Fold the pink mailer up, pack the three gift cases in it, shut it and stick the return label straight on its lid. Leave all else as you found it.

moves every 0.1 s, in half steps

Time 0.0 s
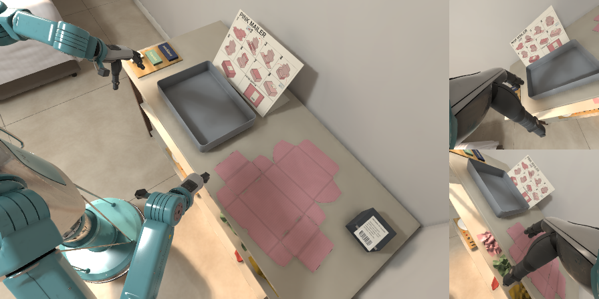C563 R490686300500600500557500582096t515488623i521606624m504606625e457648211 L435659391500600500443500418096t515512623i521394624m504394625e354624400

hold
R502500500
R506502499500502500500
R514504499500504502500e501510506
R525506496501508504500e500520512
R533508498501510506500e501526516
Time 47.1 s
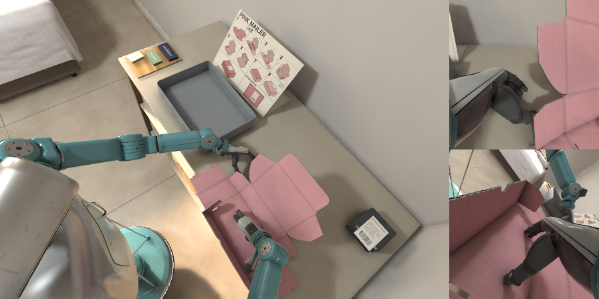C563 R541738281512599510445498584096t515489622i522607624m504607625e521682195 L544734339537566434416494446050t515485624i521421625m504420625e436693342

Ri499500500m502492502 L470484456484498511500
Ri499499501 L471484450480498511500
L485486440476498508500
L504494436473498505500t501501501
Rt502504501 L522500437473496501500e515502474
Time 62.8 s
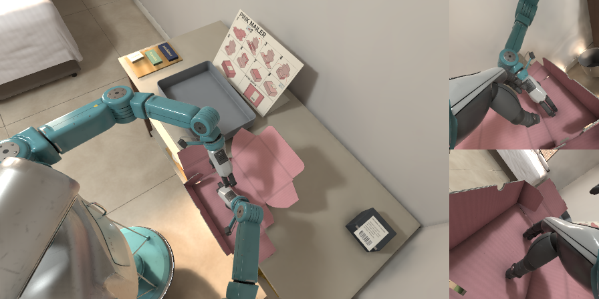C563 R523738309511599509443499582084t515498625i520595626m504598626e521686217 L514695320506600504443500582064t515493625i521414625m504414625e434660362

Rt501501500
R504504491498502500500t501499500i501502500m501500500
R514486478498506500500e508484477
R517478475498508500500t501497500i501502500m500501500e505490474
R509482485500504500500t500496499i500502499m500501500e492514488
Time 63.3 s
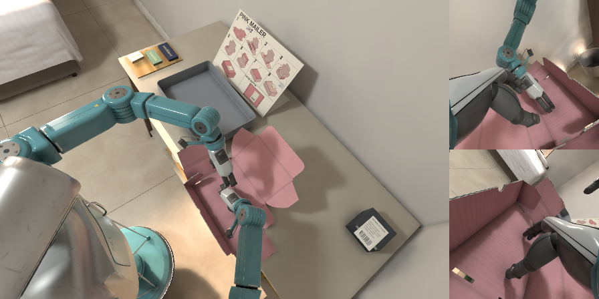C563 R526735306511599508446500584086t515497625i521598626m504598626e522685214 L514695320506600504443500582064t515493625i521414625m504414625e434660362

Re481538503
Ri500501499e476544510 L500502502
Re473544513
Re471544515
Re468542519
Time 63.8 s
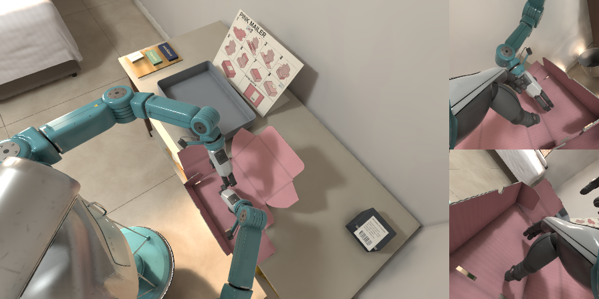C563 R526734305511599508446499584090t515494624i521599625m504599626e516695215 L514695320506600504443500582064t515493625i521414625m504414625e434660362

R505498493500506502500t500505500i500494500m500496500e474532509
R517490475499514508500t500511500i500489500m500490500e488514486
R526486458497524514500t500512500i500487500m500489500e500502467 L505504493502500498500
R529488451497530518500t500511500i500487500m500489500 L516508479505502495500
R530490449496530520500t500511500i500494500m500489500 L525514466505504493500
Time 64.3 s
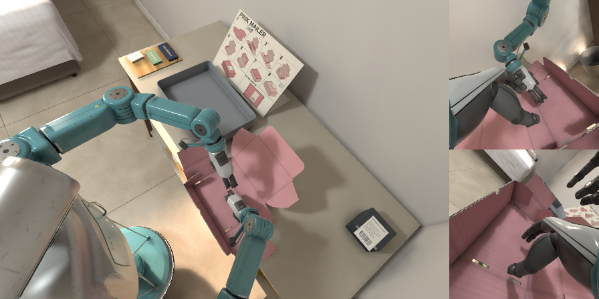C563 R530732297503600505460496591066t515506624i521586625m504588626e513699211 L516696318507600505444500583064t515493625i521414625m504414625e435660361

R530492449496530522500t500505500i500495500m500495500 L525522464503504494500
R530492449496532522500t500504500i500497500m500495500 L522534471503502494500e516510481
R528492448496532522500t500499500i500498500m500499500 L516550481e508518487
R526492448498532520500t500507499i500495500m500496499 L511564486501502496500e504530489
R524494447500532520500t500502500i500499500m500499500 L505576493500502498500
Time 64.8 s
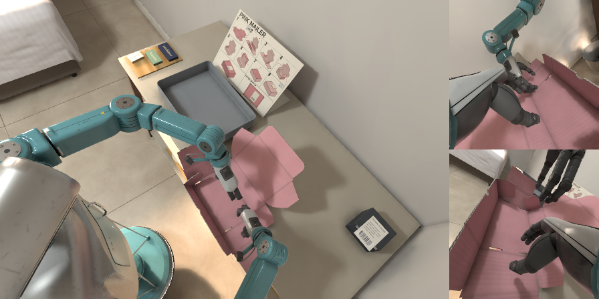C563 R537730284485599504488494599053t515513624i521580625m504580626e512698200 L521707311511599508445500584064t515493625i521414625m504414625e439664356

R518494448501530518500t500506500i500495500m500497500 L505580497
R510496447503530519500t500499500i500501500m499500500 L503584496
R506500446505532519500 L503584496
R500502445509532520500m500501500 L501582496
R496502444509532520500 L500574498
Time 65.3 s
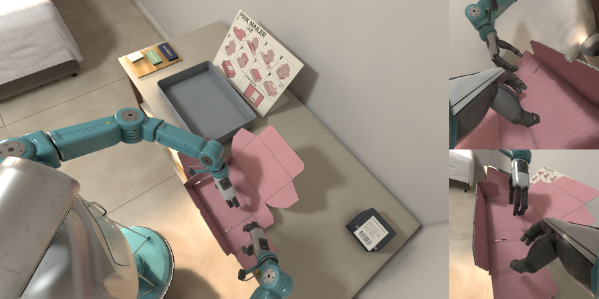C563 R539729271472595513515491598049t515515624i521578625m504579625e507698184 L522726311512599508446500584064t515493625i521414625m504414625e438676352

R496500444509532520500 L500558498
R496500446509532518500 L502546498e502516488
R493502448509530518500 L500538500
R487504451509530518500 L500528502
R480508454509532516500
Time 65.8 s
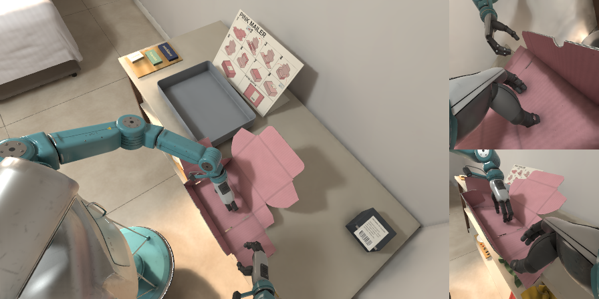C563 R536728256462587532547488587050t515515624i521579625m504579625e496696168 L522738310513599507446501584064t514493624i521415625m504414625e438680349

R471512460510532514500 Li500498500
R459514468512530514500 Lt501499500
R448514474514530513500 Li500497500
R441516477514532511500
R439518477512532510500 Li500496501
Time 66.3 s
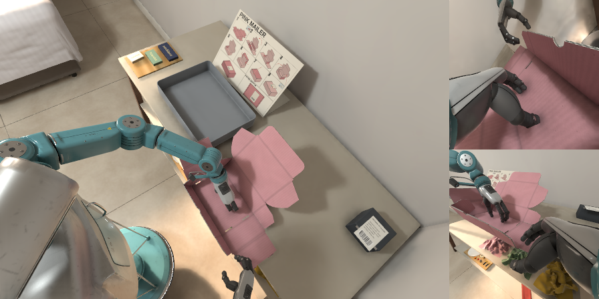C563 R524731249465578553572486568050t515515624i521579625m504579625e474698156 L522738310513599507446501584064t514493624i521415625m504414625e439680349

R437520478514532511500
R448516482512524510500 Lt502498500
R475508491505512505500
L499528504i501495500
hold
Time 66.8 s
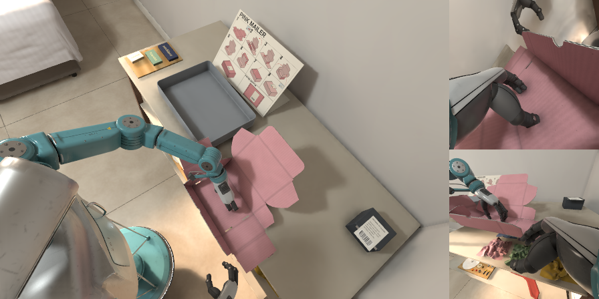C563 R514734245471571564583486553050t515515624i521579625m504579625e455699153 L522738310513599506446502584064t515493624i521415626m504414625e438680350

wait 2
Lt502498501i500495500
Li500494500
R504502501
R506502503
hold
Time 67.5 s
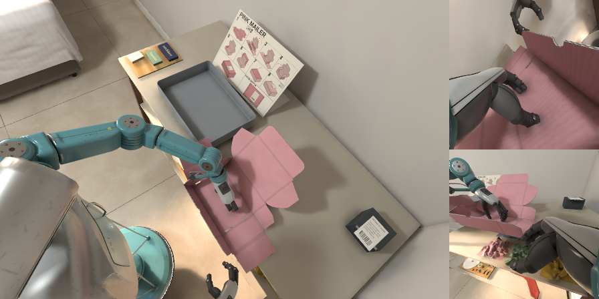C563 R515734245471571564583486554050t515515624i521579625m504579625e456699153 L522738310513599507446501584064t515493624i521415625m504414625e439680349

R504502501
Li500493500
hold
R498502510
R486504532498502500500
R485504550496502499500
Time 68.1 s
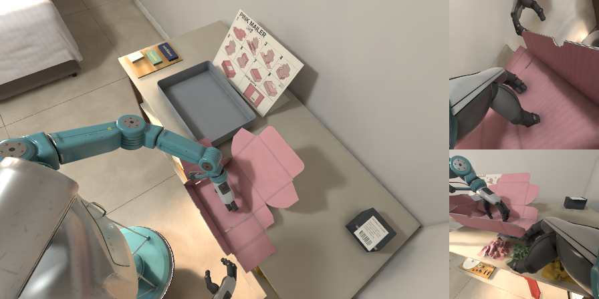C563 R513734249472572563583486553050t515515624i521579625m504579625e456700154 L522738310513599507446501584064t515493625i521415625m504414625e439680349

R502496553496502499500 Li500492500
R522488549
R534482545500500498500 Lt503499500
R536482547501500496500
R526482556503500494500i501501500
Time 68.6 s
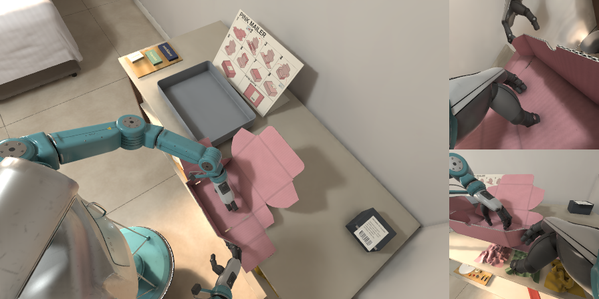C563 R518730262474573563583485553049t515515624i520578625m504579625e465708163 L522738310513599507446501584063t515492624i521414625m504414625e438680350

R507486562506500491500
R488494565508500487500 Li500492500
R473502560509500485500
R460510552509500485500 Li500491500
R458512539508500489500e448522529 Lt503500500
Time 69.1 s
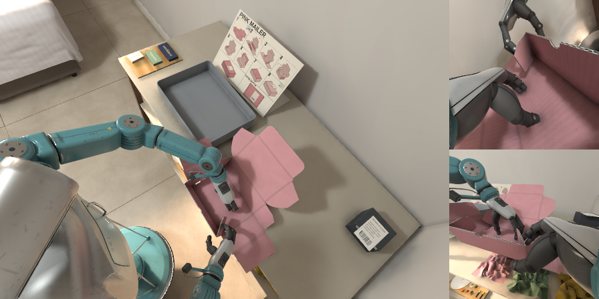C563 R512730277482571568581472551050t515515624i521580625m504579625e461717174 L522738310513599507446501584063t515492624i521414626m504414625e438680350

R476510520505500495500e467512516
Re489504504
hold
R504502501 Li500491499
Rt500502500m500498500
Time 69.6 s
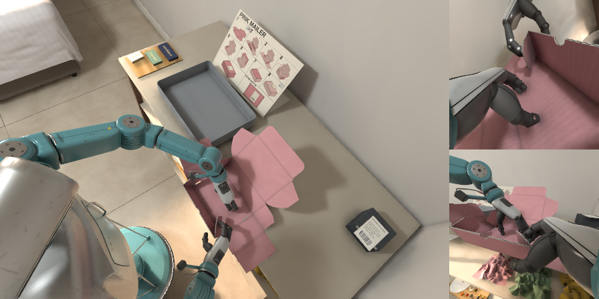C563 R510730279483570569580469551050t515515624i522580625m504579625e457718176 L522738310513599506446502584064t515492624i521414626m504414625e438680350

R504502503498500502500t500507500m500492500
R506502503497500506500t500512500m500488500 Lt502500501
R508502503494500509500t500511500m500488500 Li501495500
R509502504494500509500t500510500m500497500 Li501496500
R509502506494498509500t500509500m500503499 Li501497500
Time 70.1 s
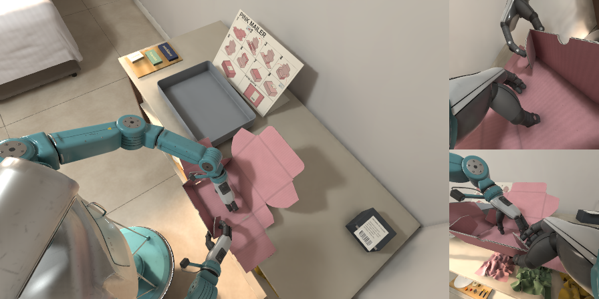C563 R511730279479572566582476552032t515528624i522580625m504569626e459719178 L522738310513599507446501584066t515493625i521410625m504414625e439680349

R509502506494498509500t500499500i499499500m500498499
R509502506494500509500t500501499i499495500m500495499 Lt501498500i500501500m500501500
R507502505495500507500t500501499m500493499 Lt500494500i500505500m500502500
R507502505495500507500 Lt500492500i500506501m500503500
R509500504494500509500t501506498i500496499m500495499 Lm500502500
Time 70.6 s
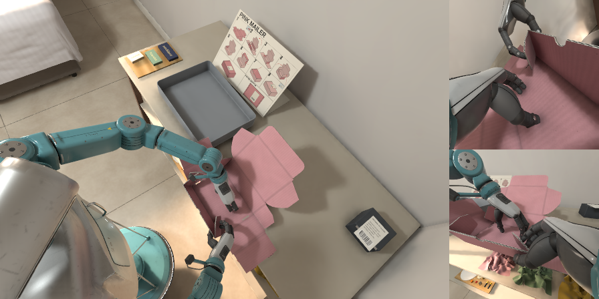C563 R513730280474573563583484553028t515528624i521575625m504566625e464720181 L522738310513599507446501584065t515493624i521411625m504416625e439680349

R509500506494500509500t501508498i500495499 Lt501493500
R509502506494500509500t501508498m500496499 Lt501494500i500504500m500499500
R509502506494500509500t500508498i500496499m500496499 Lt501495500
R508502503494500509500t500507498i500496500m500495499 Lt501496500
R509502504495500507500t500507498m500495499 Li501503500
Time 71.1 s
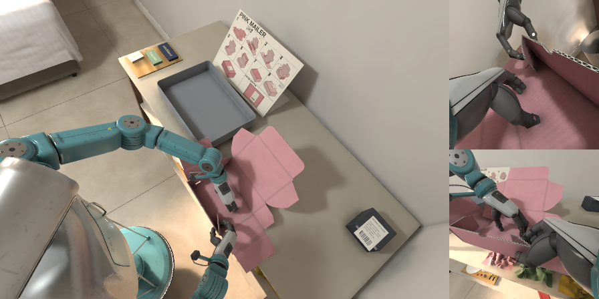C563 R514730281468574559584494554017t516534622i521569624m504563625e469720183 L522738309513599507446501584066t514494624i520411625m504415625e439680349

R509502506495500507500t500508498i500496500m500494499 Lt501497500m500499500
R508500503497500506500t499509498i500496499m500494498
Rt499507499m500495499
R504502501t499506499m501495499 Li500502501
Rt500508498i500497500m501494499 Lt500497501
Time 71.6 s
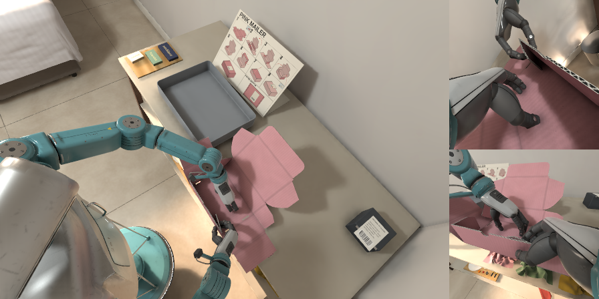C563 R514730282465574558584497554009t516538622i521564623m504559625e471720185 L522738310513599507446501584066t515494624i521411625m504415625e439680349

Rt499505498i500499500m500495498
Rt499505498i500499500
R500502498503500496500t500501500m500499500 Lt501497500i501503500
R497502495506500491500t500499500i500501500m500502500 Lt501494500i501504500m500501500
R495502493508500489500t500498500i500503500m501503500 Lt501492500i501505500
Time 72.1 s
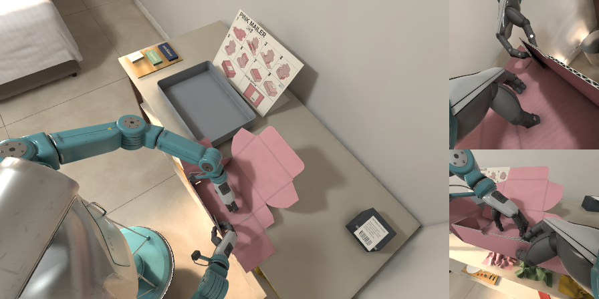C563 R514730281469574560584492554009t516538622i521564623m504559625e469720183 L522738309513599507446501584066t515494624i521412625m504415625e439680349

R496502491508500487500t500497500i500504500m500503500 Lt501493500
R496500491509500485500t500498500i500504500m500503500 Lt501495500i500504500
R498500489509500485500t500495500i500505500m500505500 Lt501496500i500504501
R500500488508500487500t499485501i500512502m500515500 Li500503501m500499500
R505498485508500489500t499477501i500516502m500515499 Lt501497501
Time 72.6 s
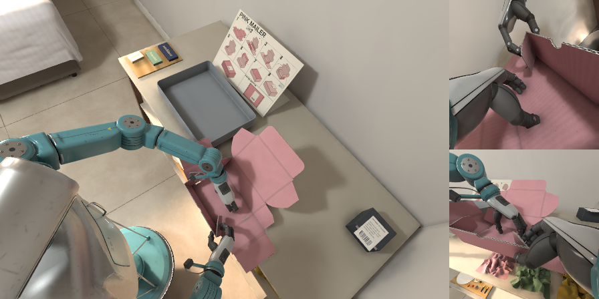C563 R513730278478572566582477553030t516527623i521574625m504570625e462719178 L522738310513599507446501584066t515494624i520412625m504415625e439680349

R516494479502500498500t499482501i500517501m500514500
R528490469497500508500t500491501i501514500m500506500
R539488463493500517500i501505500 Lt501496500
R548488460492500523500t500501500i500499500 Lt501493500i501505500m500501500
R568490474494500521500i500495500 Lt501491500i501506500m500502500
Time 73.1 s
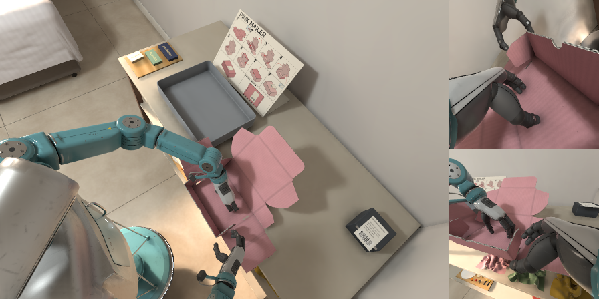C563 R522727269470572563584488553055t515514624i521587625m504580625e470713171 L522738309513599507446501584066t514494624i520412625m504415625e439680349

R591496492497498516500i500494500e576486518
R605498505498498510500i500495500 Lt501493500i500505500
R610500510497500508500i500495500 Lt501495500i500504500m500499500
R610502512497502508500
R609504516497502508500 Lt501496500i501503501
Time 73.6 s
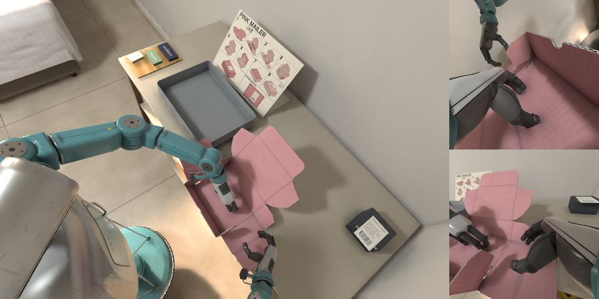C563 R548726270463570561584497554051t515515624i521580625m504580625e491709180 L522738309513599507446501584066t514494624i520412625m504415625e439680349

R603510525499500506500i500499500 Lt501497500m500499500
R599518535501500506500
R596526544
R590532551502502502500 Lm500499500
R577536557 Li500502500
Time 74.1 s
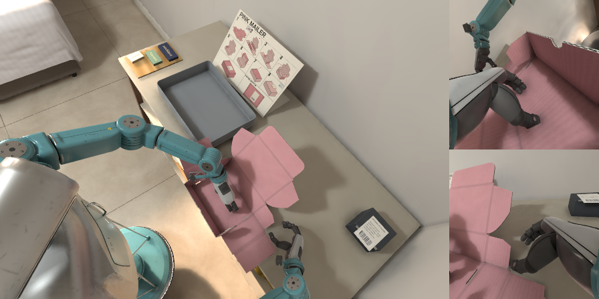C563 R573731281459567562584501555050t515515624i521580625m504580625e508703201 L522738310513599507446501584066t515494624i521412625m504414625e439680349

R562536560500502500500 Lt500498500
R532530559500502502500
R500524555498502502500
R477512536495502505500
R462498517496502511500 Lt501498501
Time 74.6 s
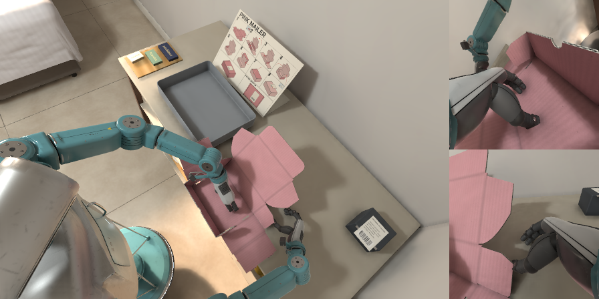C563 R575735293457566562584504554050t515515624i521580625m504580625e513699217 L522738309513599507446501584067t514494624i520412625m504414625e439680349

R456488498497502516500
R449484491498500520500
R445484498500500524500
R445488512504502525500 Lt501497500
R449494531508504524500 Lt501496500
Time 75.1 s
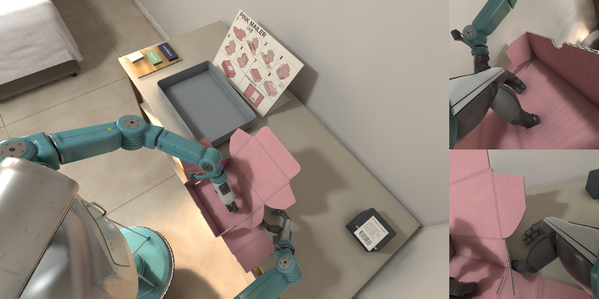C563 R562731293447558562583519553050t514515624i521580625m504580625e508704209 L522738309513599507446501584066t514494624i520412625m504414625e439680349

R457500545510504522500t501498501 Li501503500
R467508555513504517500
R477514559514504513500t502499501
R486514542 Lt501497501i501502501
R496508520504502503500t502500500
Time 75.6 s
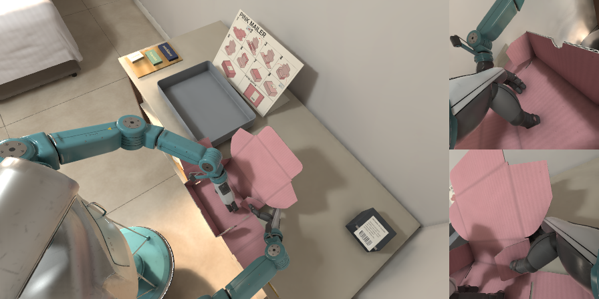C563 R553731305442544569581525553052t515513625i521580625m504580625e504709215 L522738309513599507446501584066t515494624i521411624m504414625e439680349

hold
R502504502500500500500t501501500
Lt501495500i500503500m500501500
Rt500500499i500496500m500496500 Lt501493500i500505500
R502504500500500502500i500490500m500490500
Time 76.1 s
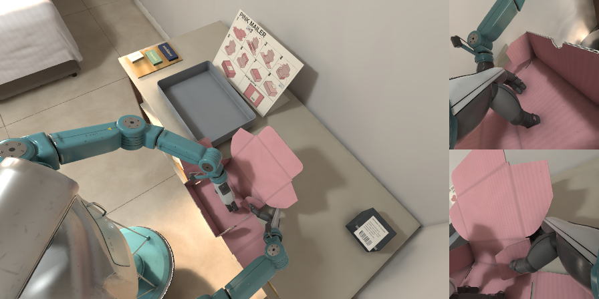C563 R553732306442543569582524552051t516513625i521579625m504579625e504709216 L522738309513599507446501584066t515494624i521412625m504415625e439680349

R502506500497500504500t500499500i500488500m500488500 Lt501494500i500504501
R502506500497500506500i500488500m500488500 Lt501495500
R502506500497500506500i500488500m500488500 Lt501496500i501503501
R500506500499502506500t500507500i500499500m500501500 Lt501497500
R500506500499502504500t500509499i500501499m500504499 Lm500499500
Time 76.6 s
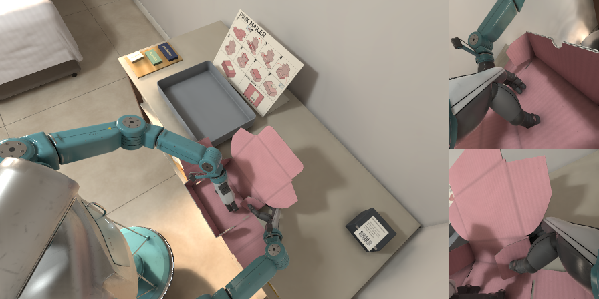C563 R553732305441542569581529552035t516514625i521564625m504565625e504708216 L522738310513599507446501584066t515494624i521412625m504415625e439680349

R502506500499500504500t500512499i500499499m500501499
R502508500497500506500 Lt501497500
R502506500497500506500
R502506500499500504500t499505499i500497499m500497500 Li500502500
R500506500499500504500t499505499i500497499
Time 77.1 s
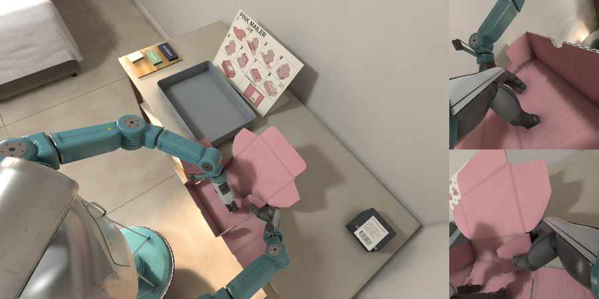C563 R552733305439540568579533551025t516523624i521562624m504563624e504708216 L522738310513599507446501584066t515494624i521412625m504414625e439680349

R500506500499500506500t500505499i500496499m500498500 Lt501498501
R500506500497500506500t500505500i500496500m500498500
R502506500t500506499i499495499m500497500
R502504500500502502500t500507499i499494499m500497500
Rt500508498i499492498m500496499 Lt501497500
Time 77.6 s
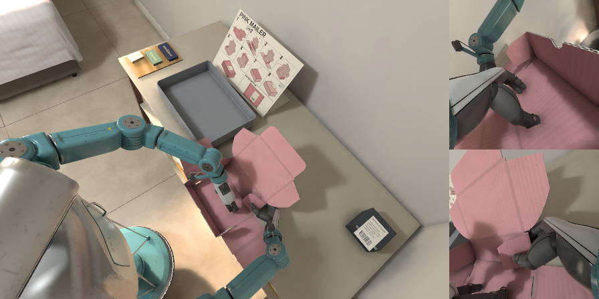C563 R552734305438539568579536550016t516529623i521559624m504560624e505708216 L522738309513599507446501584066t514494624i520412625m504414625e439680349

Rt500508498i500492498m500496499 Lt501496500i501503501
Rt500508498i500492497
Rt500508499i500493498m500497500
Rt500504499i500496499m500499500 Lt501497500
R504502499500498498500t500498500i500501500m500501500
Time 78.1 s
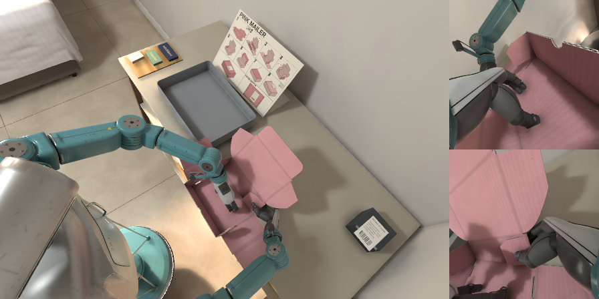C563 R552734305439539568579536550006t516534622i521554624m504555624e504708216 L522738310513599507446501584066t515494624i521412625m504414625e439680349

R506500499503498496500t500497500i500503500m500503500
R506498499503500496500t500496500i500503500m500504500 Li500502500
R506498499501500494500t500497500i500503500m500504500
R507494497501500492500t500497500i500503500m500504500
R505492495500498490500t500491501i500513501m500511501
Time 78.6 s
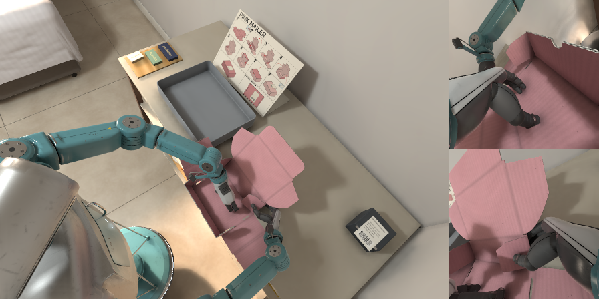C563 R553732304440541569580530551019t516527623i521560624m504561623e504708216 L522738309513599507446501584066t514494624i520412625m504414625e439680349

R506490491500498490500t500482501i500522501m500516501 Lt501498500
R509492485498498489500t500480501i500522501m500516502 Lt501498501
R515492472498498489500t499482500i500511500
R523490462496498489500t499494500i500502500
R533486455495496483500t500502500i500498500m500502500
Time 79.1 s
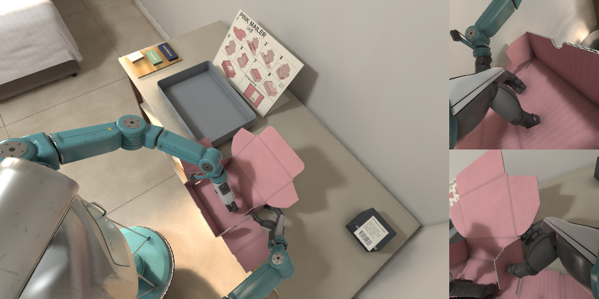C563 R557729297444549566582523552059t515506624i521581625m504578626e505708211 L522738309513599507446501584066t514494624i520412625m504414625e439680349

R531484451499498482500t500500501i500504501m500507500 Lt501497500
R517478440514500492500t500493501i500511501m500513500 Lt501496500i501503500
R499474439524502502500t500497500i500505500m500506500 Li501503501m500501500
R486472453530504505500t500493500i500507500m500507500
R474470477531504506500t500491500i500509500m500509500
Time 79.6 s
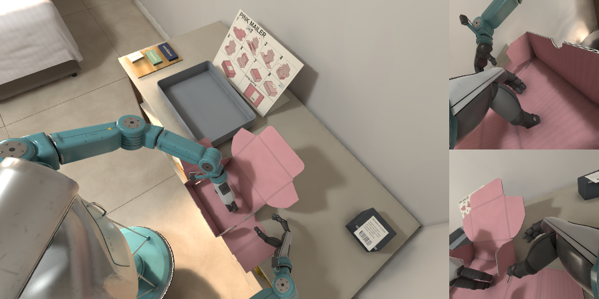C563 R558723284447543573584511554070t515503625i521588626m504588626e502709200 L522738309513599507446501584066t515494624i521412625m504415625e439680349

R462470505531502506500t500485499i500512501m500515500 Lt501497500
R452470528531500508500t500488498i500514498m500516499 Li500502500m500499500
R448470541531500508500
R455474536526502505500
R478486522514502503500m500501500
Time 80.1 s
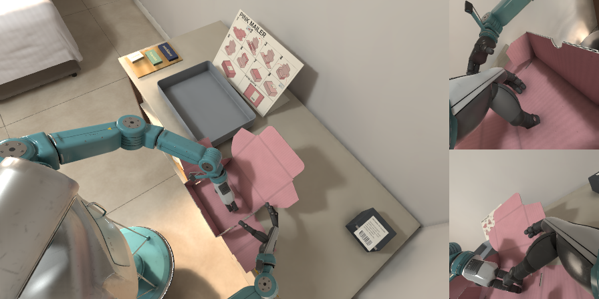C563 R545713291447518583585500553096t515488623i521605624m504606625e490717201 L522738310513599507446501584066t514494624i520411625m504414625e439680349

Ri500501500 Lt501498501
hold
R502504500
hold
Lt501497500
Lt501496500i501503500
Li501503501m500501500
hold
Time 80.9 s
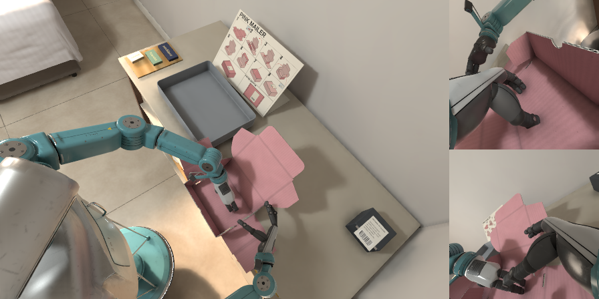C563 R545713291447517583584500554096t515487623i521606624m504606625e489718202 L522738309513599507446501584066t514494624i520412625m504414625e439680349

hold
Lt501497500
R502504502 Li500502500m500499500
hold
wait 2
R486510508497498508500 Lt501498501
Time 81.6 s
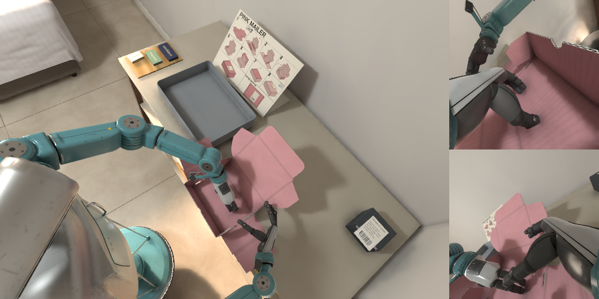C563 R545713291447517583584501554096t515487623i521606624m504606625e489718202 L522738309513599507446501584066t514494624i520412625m504414625e439680349

R472516511491498515500
R471516505491498517500
R477512494492500513500
R474510487494500509500 Lt501497500
R468506484 Lt501496500i501503501m500501500
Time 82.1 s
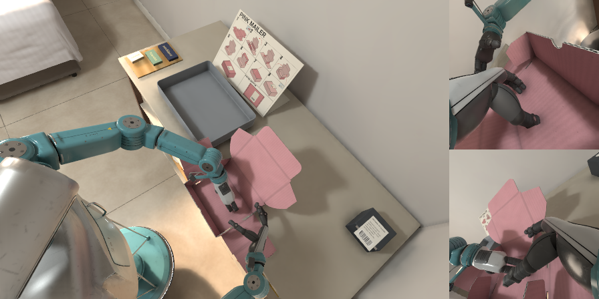C563 R536716290445517582583513554096t515487623i521606624m506607625e486719198 L522738309513599507446501584066t514494624i520412625m504414625e439680349

R467510482500498500500
R467514482500498498500
R470518484503500494500m498500500
R478522488508500491500m497500500 Lt501497500
R487520494508500487500 Li501502500m500499500
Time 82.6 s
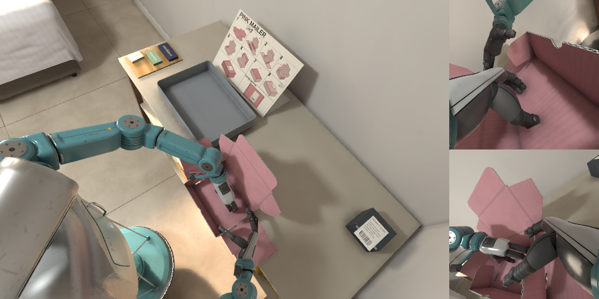C563 R528719286445517582584506554096t515487623i521606624m506606625e477721193 L522738310513599507446501584066t514494624i520412625m504415625e439680349

R496518497508500487500m497500500 L497522506
R502516500508500487500m497500500 L494498511
R502514500508500487500t500508502i500498501m498497501 L491468515
R502510502505500493500i500495501m498495500 L493432515t500500501
R502508502502500498500m499495500 L494408509i500501500
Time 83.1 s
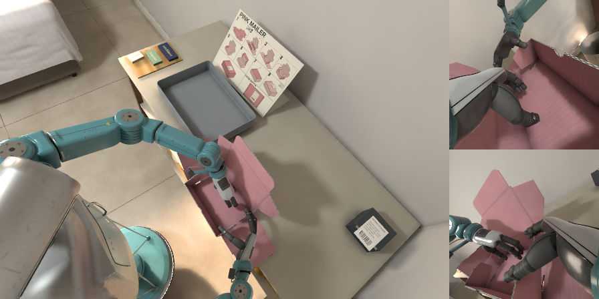C563 R528721286447517583584493554096t516492624i521603625m505604626e473723195 L521731312512599508446500584063t515491624i521413625m504414625e437677353

R504508503i500495500 L494398509t500501500e499444526
R503506505500500500500t498503500i500498500m499500500 L494396509
R503506505t498511501i500493501m499497500 L490400519498498502500
R506506503500500498500t498518501i500489502m499495500 L485410526t500498500i500504500m500503500
R506508503t499520501i500487502m499493500 L478430545493500503500t500496500i500503500m500501500
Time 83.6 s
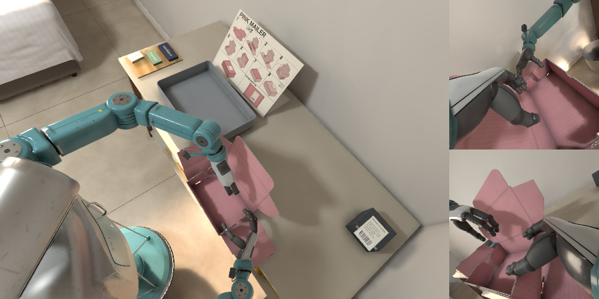C563 R529721287447517583584492554078t517503626i521594626m506598625e473723196 L518705316512599507445501583063t515492624i521414625m504414625e436664360

R503506505502500498500t499517500i500489501m498493500 L471450560489500502500t501490500i500507500m500503500
R503506505t499512499i500491500m498493500 L461470578487498504500t500498500i500502500m500501500
R503506505t499509498i500493499m498493500 L455484591485498503500i499500500m500502500e443502546
R503506505500500498500t499512496i500489497m499489499 L449496598483498503500i500498500m500501500
R503506505t499505498i500493498m499489499 L447502600483498503500
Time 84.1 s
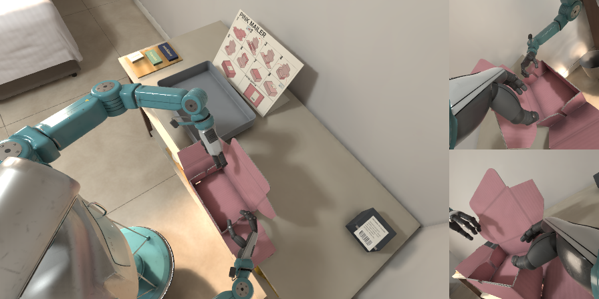C563 R530721287448517584583489554040t517525624i521576625m505585625e474723197 L506697339510599494444511582056t515488624i521418625m504417625e423664371

R505506505502500498500t499498500i500499499m499493500 L447510598484498501500t500501500
R503504505503500496500t498491501i500504500m499498500 L446518596486500497500
R503504505503500496500t498490501i500506500m499501500 L444526593487500495500e441518524
R503506505503500496500t498492500m499502500 L442532593489500494500
R503506505503500496500t498494500m499501500 L448540586489500494500
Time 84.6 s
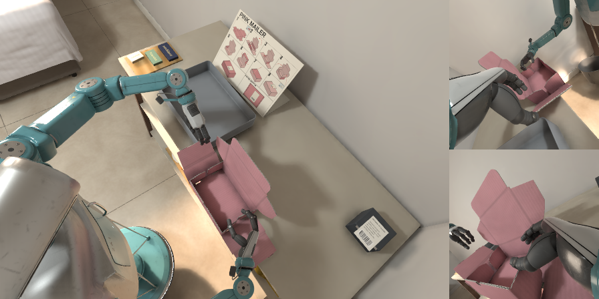C563 R530721288448516584583486554047t518519624i521580625m505582625e474724199 L493701361513598482444522580057t515489624i521417625m504417625e407669378

R503508505503500494500m499499500 L454548571489500494500
R503510505503500492500t497496500i500499500m499498500 L472560544491500494500
R504510503503500494500t496496500 L490566519494500497500
R502508502503500496500t494496501m499498501 L510548488
Rt493495500 L522520467
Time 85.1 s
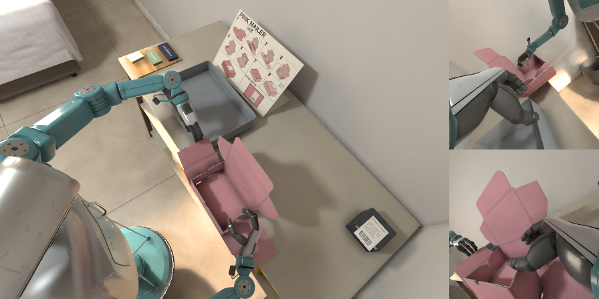C563 R531722289449517584582481554050t519515625i521579625m504580625e474724201 L488715369518595475445530578055t515489624i521418625m504420624e403676377

R500508500t492496500 L531500451m500497501e515498495
L537492442
Rt492499500 L539484440m500495501
Rt497499500 L537484442m500495501
Rt501500500 L534492445502500500500m500495501
